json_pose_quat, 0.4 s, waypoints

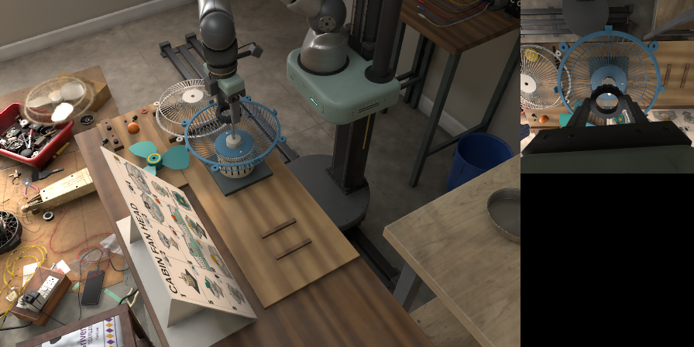R 455 209 1047, 0 -1 -100, -11 99 -1, 60. Base. Camera 745 1023 1797, -27 -60 -76, -89 45 -4
{"arm": {"position": [0.455, 0.209, 1.047], "rotation": [0.002, 0.057, -0.998, 0.003], "gripper": 0.060}, "base": [0.000, 0.000, 0.000]}

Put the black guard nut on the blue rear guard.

{"arm": {"position": [0.455, 0.209, 1.002], "rotation": [0.001, 0.057, -0.998, 0.000], "gripper": 0.050}, "base": [0.000, 0.000, -0.002]}
